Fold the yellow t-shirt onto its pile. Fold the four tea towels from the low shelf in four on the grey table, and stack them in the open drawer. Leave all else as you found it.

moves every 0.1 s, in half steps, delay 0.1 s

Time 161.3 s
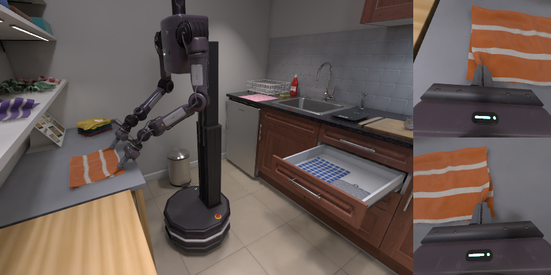C523 R343640539440570461449504586002e427553618 L380640479438570466449496586002e490556494

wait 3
L502498500
R501498502500500500510 L504498499500500500510
R499496506500500500509 L505498495500500500509
R498496508500500500520 L506496491500500500520
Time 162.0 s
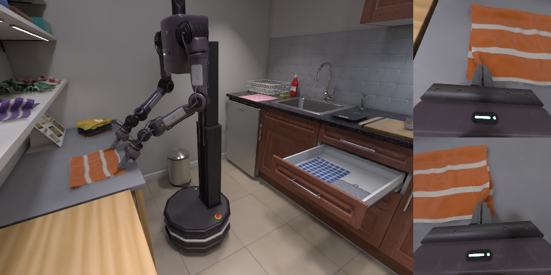C523 R343640540440570461449504586002e427553618 L380640479438571466449497586002e491556494

R498496510 L506496491
R498496510500500500531 L506496491500500502531
R496496509 L509496490
R496496507500500500520 L509496490500500500519
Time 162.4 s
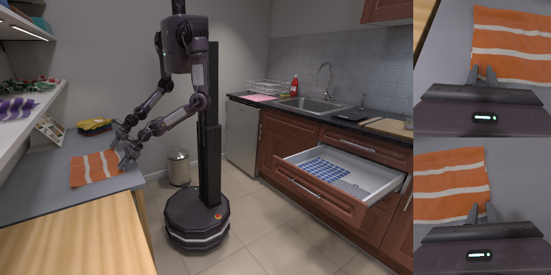C523 R342640542440570461449504586025e427553619 L381640477438571466449497586026e492556493

R496496507 L506498491e501498488
R498498508 L506498493
hold
R502484500e493496511 L502484500
